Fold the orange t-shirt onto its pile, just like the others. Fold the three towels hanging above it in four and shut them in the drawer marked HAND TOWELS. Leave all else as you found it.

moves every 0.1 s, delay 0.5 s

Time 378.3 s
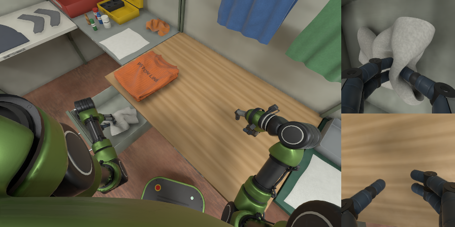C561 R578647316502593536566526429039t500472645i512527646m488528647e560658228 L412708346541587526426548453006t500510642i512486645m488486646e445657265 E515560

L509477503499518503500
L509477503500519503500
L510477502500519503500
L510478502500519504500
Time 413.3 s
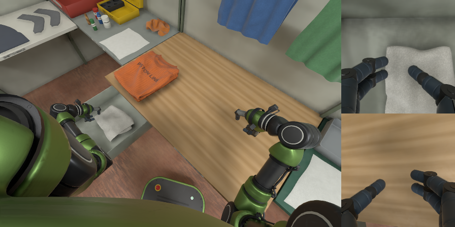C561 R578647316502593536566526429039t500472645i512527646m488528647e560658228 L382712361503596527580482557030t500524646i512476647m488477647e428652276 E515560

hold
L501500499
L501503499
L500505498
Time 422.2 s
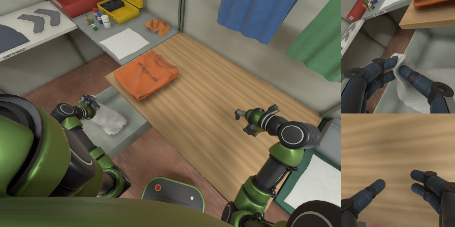C561 R578647316502593536566526429039t500472645i512527646m488528647e560658228 L393674364479547586572567481002t500509644i512490645m488490645e448658258 E515560

L502477501503513518500
L502478501503513519500
L502478501503513519500t500493497i500506498m500506498
L502479502503513519500t500491496i500507497m500507497
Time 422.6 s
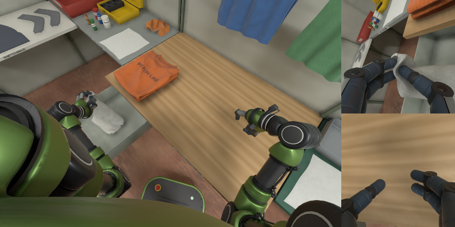C561 R578647316502593536566526429039t500472645i512527646m488528647e560658228 L394665364485537592548584474001t500509644i512491645m488490645e449658257 E515560

L502479502502513518500t500489495i500509497m500509497
L502479502502513519500t500487494i500510496m500510496
L502479502502513519500t500486493i500512495m500512495
L502479502502513519500t500484491i500513494m500513494
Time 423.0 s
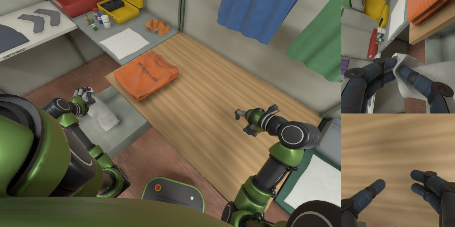C561 R578647316502593536566526429039t500472645i512527646m488528647e560658228 L395657365493531595523593471001t500509644i512491645m488491645e448658258 E515560

L503480501501513519500
L503480501501513519500
L502480502500513519500t500484492
L502480502500512519500
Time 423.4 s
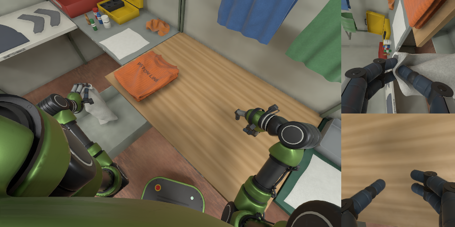C561 R578647316502593536566526429039t500472645i512527646m488528647e560658228 L396650366501528596497596472000t500508643i512492645m488492645e446658260 E515560

L502481502500512519500
L503481502500512519500
L503481502500512519500
L503481502500512520500
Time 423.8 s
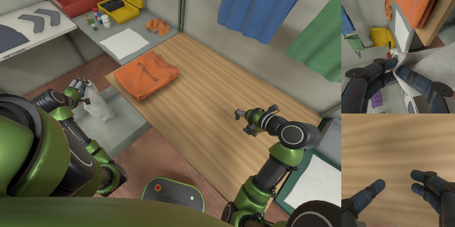C561 R578647316502593536566526429039t500472645i512527646m488528647e560658228 L397644367509528596473593475000t500508643i512492645m488492645e444658263 E515560

L503480502500512520500
L503481502499512520500
L503481502499511519500
L503481502499511520500
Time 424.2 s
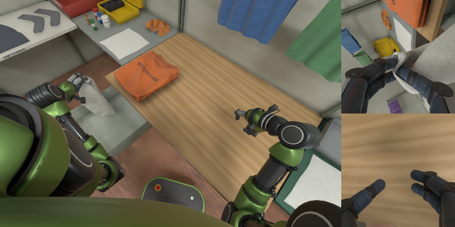C561 R578647316502593536566526429039t500472645i512527646m488528647e560658228 L398636368518532593446582482000t500508643i512492645m488492645e441657267 E515560

L504481502499511520500
L504481502498511520500
L504482502498511520500
L504481503498511520500
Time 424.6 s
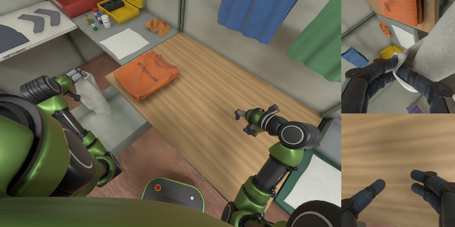C561 R578647316502593536566526429039t500472645i512527646m488528647e560658228 L399630369523538590426566491000t500508643i512492645m488492645e439656271 E515560

L504482503498511520500
L505481503498511520500
L505482502498510520500
L506482502498510520500
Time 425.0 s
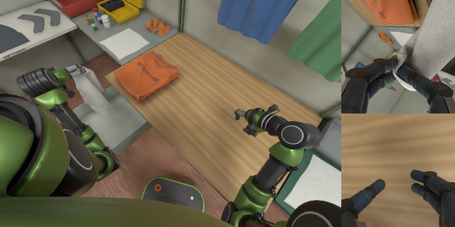C561 R578647316502593536566526429039t500472645i512527646m488528647e560658228 L400625370525545586413549500000t500508643i512492645m488492645e436654275 E515560

L506482502498510521500
L506481502497510521500
L506482502497509521500
L507482502497509520500
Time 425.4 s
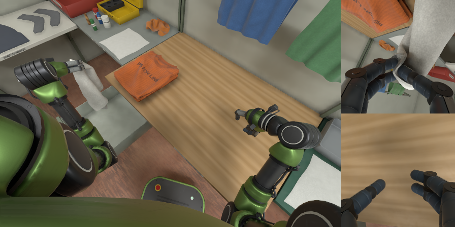C561 R578647316502593536566526429039t500472645i512527646m488528647e560658228 L402618372524554580404523513000t500508643i512492645m488492645e434653281 E515560

L508482502497509520500
L508482503497509521500
L508482503496509521500
L508482502496509521500
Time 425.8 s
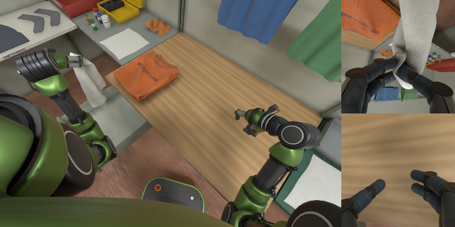C561 R578647316502593536566526429039t500472645i512527646m488528647e560658228 L403612373518563576403499524000t500508643i512492645m488492645e433651286 E515560

L508482502496508520500
L507484502496508519500
L507485502497507517500
L506487501497506515500
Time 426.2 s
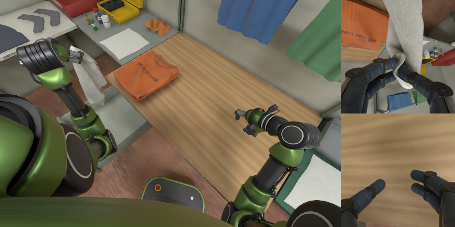C561 R578647316502593536566526429039t500472645i512527646m488528647e560658228 L406606374510570571410476535000t500508643i512492645m488492645e433648292 E515560

L505489501498504512500
L504492500498503510500
L503494500499502507500
L502495499499502505500
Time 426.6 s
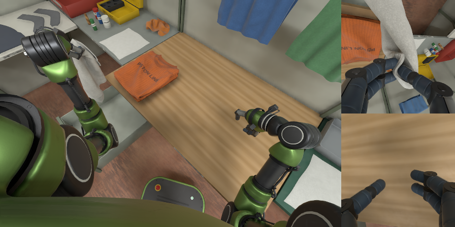C561 R578647316502593536566526429039t500472645i512527646m488528647e560658228 L408601375499575567422458546000t500508643i512492645m488492645e434646297 E515560

hold
L501498499
hold
hold
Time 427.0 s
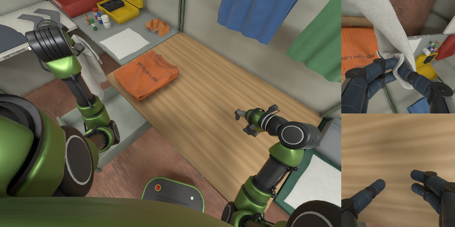C561 R578647316502593536566526429039t500472645i512527646m488528647e560658227 L409597376491576565431449551000t500508643i512492645m488492645e436644301 E515560

hold
hold
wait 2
L502498498
L504496498
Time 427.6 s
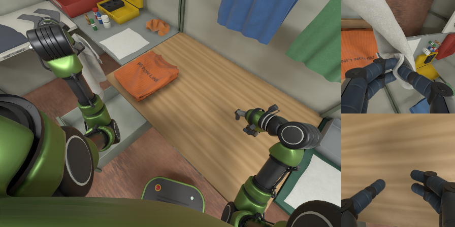C561 R578647316502593536566526429039t500472645i512527646m488528647e560658227 L410596376490576564433447553000t500508643i512492645m488492645e436644302 E515560

L509492498501500499500
L513489499
L518485498502501498500
L522482498502502498500
L528478498503502497500
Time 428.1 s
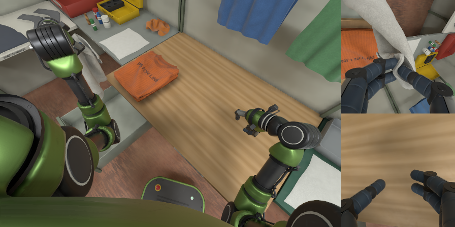C561 R578647316502593536566526429039t500472645i512527646m488528647e560658227 L410596376490576564433447553000t500508643i512492645m488492645e436644302 E515560

L533476498503501497500
L540475498503501497500
L545476498502501497500
L549481497502502497500
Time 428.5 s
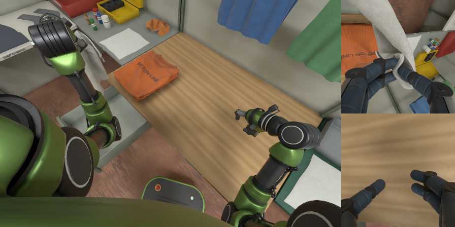C561 R578647316502593536566526429039t500472645i512527646m488528647e560658227 L415593376492575565433447552000t500508643i512492645m488492645e438642304 E515560

L551486497
L553492497500501498500
L555496497
L558498497499501499500
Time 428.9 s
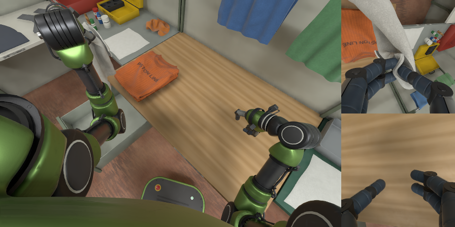C561 R578647316502593536566526429039t500472645i512527646m488528647e560658227 L427585376495573568432448551000t500508643i512492645m488492645e443638312 E515560

L560499497500502499500
L561499497500502499500
L562499497500502499500
L562499497499502500500
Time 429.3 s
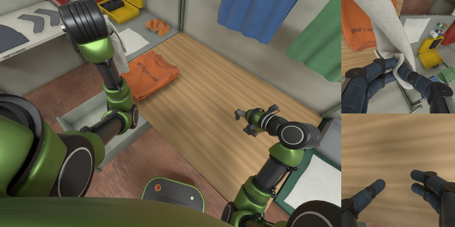C561 R578647316502593536566526429039t500472645i512527646m488528647e560658227 L445580375498573569431450552000t500508643i512492645m488492645e455634317 E515560

L561499497499502500500
L559499496499502500500
L558499496499503499500
L556500496
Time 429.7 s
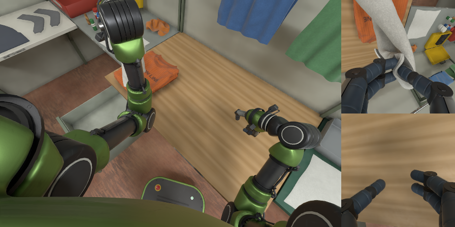C561 R578647316502593536566526429039t500472645i512527646m488528647e559658227 L467580375500573569431451553000t500508643i512492645m488492645e472633315 E515560

L554502496498502500500
L552506496497502501500
L551509496497502501500
L550513495496502502500
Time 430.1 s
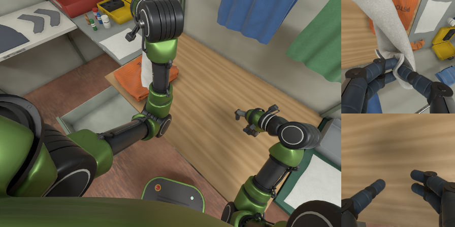C561 R578647316502593536566526429039t500472645i512527646m488528647e559658227 L488580374502574568432451555000t500508643i512492645m488492645e487631310 E515560

L548515495496502502500
L544516495495501503500
L539516496495501503500
L533515497495501502500
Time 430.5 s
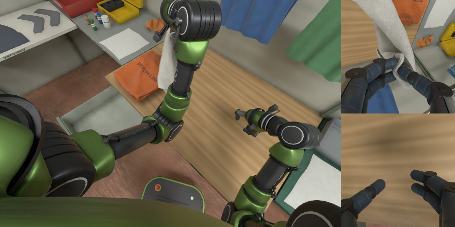C561 R578647316502593536566526429039t500472645i512527646m488528647e559658227 L508581373503576565434453558000t500508643i512492645m488492645e497629305 E515560

L527513497496501502500
L521511497497501501500
L516509497498501501500
L511506498498501501500
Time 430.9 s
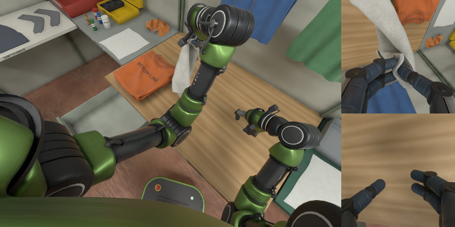C561 R578647316502593536566526429039t500472645i512527646m488528647e559658227 L525587372502579561436454561000t500507643i512492645m488492645e504627300 E515560

L507503498
hold
L500500499
hold
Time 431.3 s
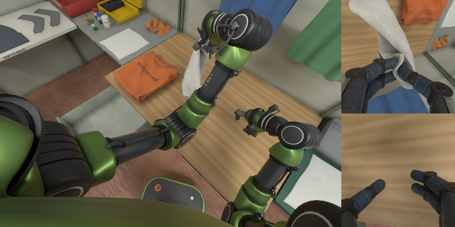C561 R578647316502593536566526429039t500472645i512527646m488528647e559658227 L535592371500582557438455564000t500507643i512492645m488492645e508625298 E515560

hold
hold
hold
L497499499
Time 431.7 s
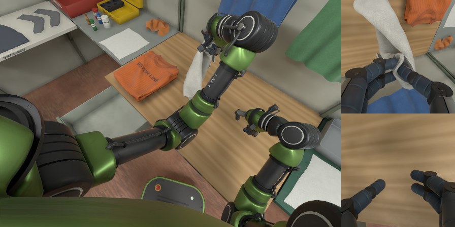C561 R578647316502593536566526429039t500472645i512527646m488528647e559658227 L538594370500583556438456565000t500507643i512492645m488492645e509625297 E515560

hold
hold
hold
hold
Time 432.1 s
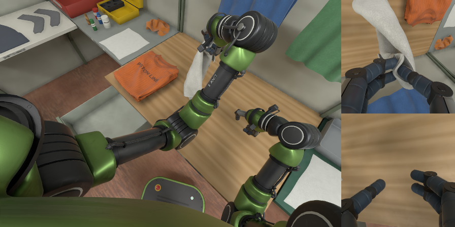C561 R578647316502593536566526429039t500472645i512527646m488528647e559658227 L538594370500583556438456565000t500507643i512492645m488492645e509625297 E515560

hold
hold
hold
hold
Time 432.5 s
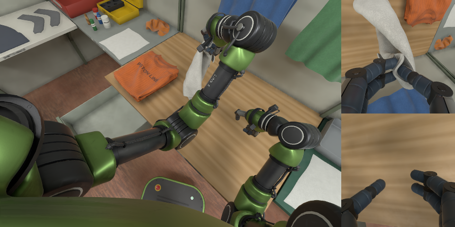C561 R578647316502593536566526429039t500472645i512527646m488528647e559658227 L538594370500583556438456565000t500507643i512492645m488492645e509625297 E515560

hold
hold
hold
hold
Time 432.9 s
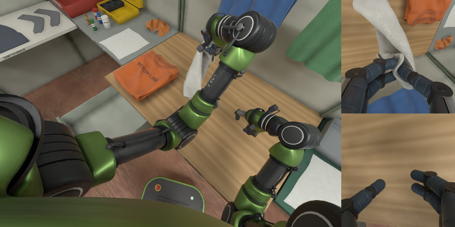C561 R578647316502593536566526429039t500472645i512527646m488528647e559658227 L538594370500583556438456565000t500507643i512492645m488492645e509625297 E515560

hold
hold
hold
R499499501502500501500
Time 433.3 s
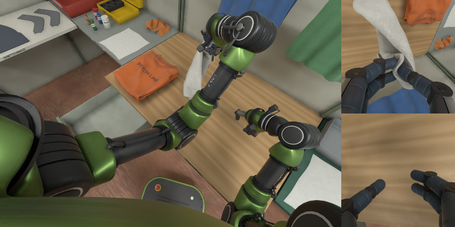C561 R578647316502593536566526429039t500472645i512527646m488528647e559658227 L538594370500583556438456565000t500507643i512492645m488492645e509625297 E515560

R498499502504499502500
R498498505508498504500
R497498508511497506500
R497498511515498509500
R496498513518498510500
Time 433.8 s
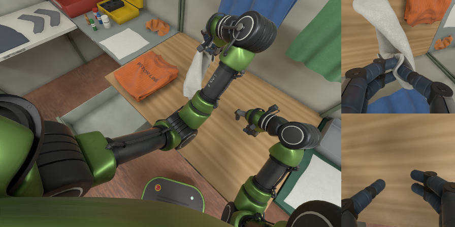C561 R578647316502593536566526429039t500472645i512527646m488528647e559658227 L538594370500583556438456565000t500507643i512492645m488492645e509625297 E515560

R496498513519500512500
R496498514519501513500
R496498514519502514500
R496498515518503514500
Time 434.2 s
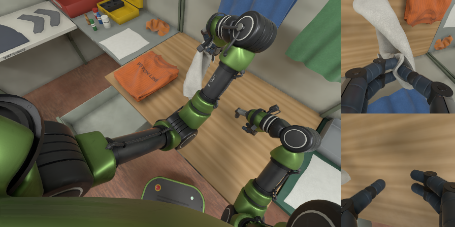C561 R577646318496589545566537434039t500471645i512527646m488528647e558658225 L538594370500583556438456565000t500507643i512492645m488492645e509625297 E515560

R496498515517504514500
R495498515516505515500
R495498515516506515500
R495498515515507516500
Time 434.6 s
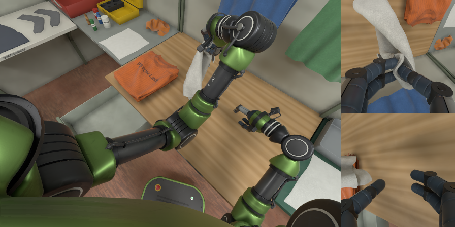C561 R576645323485577562560557444039t500471645i512527646m488528647e553658219 L538594371500583556438456565000t500507643i512492645m488492645e509625297 E515560

R495498516514507517500
R494498516513508517500
R494498516511508516500
R495498515508508514500
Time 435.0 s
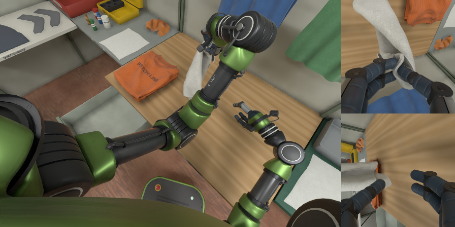C561 R575644330474556579544579457039t500471645i512527646m488528647e549657214 L538594371500583556438456565000t500507643i512492645m488492645e509625297 E515560

R496499511505506511500
R497499507503504507500
R498500503502502504500
R498499501
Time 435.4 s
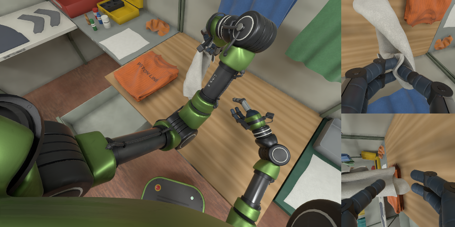C561 R573643335472539588525591468039t500471645i512527646m488528647e548656209 L538594371500583556438456565000t500507643i512492645m488492645e509625297 E515560

hold
hold
hold
hold
